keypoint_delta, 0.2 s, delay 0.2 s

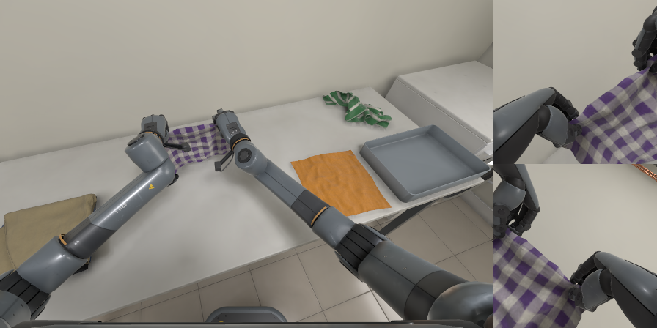R -95 502 571, -33 61 72, -27 -79 55, 0, tips 17 43 121, 25 59 125, 6 60 124, -13 54 121. L -270 499 514, -14 89 44, 24 47 -85, 0, tips 17 -42 122, 25 -58 124, 6 -58 124, -13 -53 121. Base. Head 0 52. Camera 1504, 0 78 62, 100 0 0

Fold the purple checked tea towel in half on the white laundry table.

R501499500500500500500500500t503521490i499483493m500493497r500501500 L500500499t503479490i499515494m500508497r500499500 B500500500 E499500
